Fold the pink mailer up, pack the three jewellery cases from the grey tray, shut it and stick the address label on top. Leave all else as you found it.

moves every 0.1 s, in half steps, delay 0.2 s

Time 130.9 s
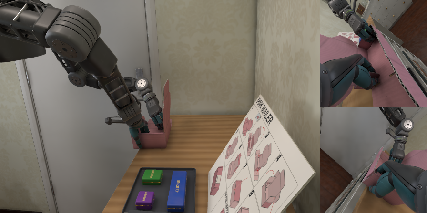C517 R471612493512599502510496599004t516538623i523557624m504557624r488557621e448499409 L492612540541591501494501600000t518457622i522445623m505447624r488447620e390550590

Rt501498500i502502500m500502500
hold
Rm500501500
Rt500500499
Rt500499500i499501500m500501501r500501501
R497500500503498497500t499501500i495500500r500497501
R496498502506496492500t500512497i495494498m500498500
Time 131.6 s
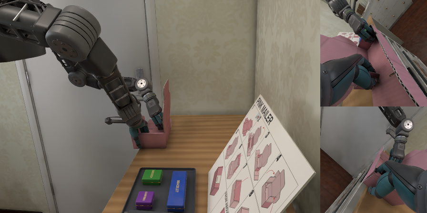C517 R471612493512599502510496599010t516535623i525559625m504560624r488560621e448500409 L492612540541591501494501600000t518457622i522445623m505447624r488447620e390550590

R496498502512494489500t502525490i496486495m501493497r500498500
R496496502513494487500t504533484i498482492m501491496r500498500
R497494503509494489500t504531484
Rt504531484i499482492m500493497r500498500
Rr501494497
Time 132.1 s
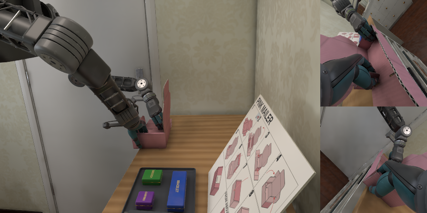C517 R470612493520597510505489599003t516539622i519557624m505557624r488558622e443507401 L492612540541591502494501600000t517457622i522445623m505447624r488447620e390550590

Rt503529485
Rt503526487i504484493m500494497r500495498
Rt503524489i504485495m500496498r500497499
Rt502521491i503487496r500498499
Rt500519492i500489496m501497499 Lt500482492i499510497m500503498
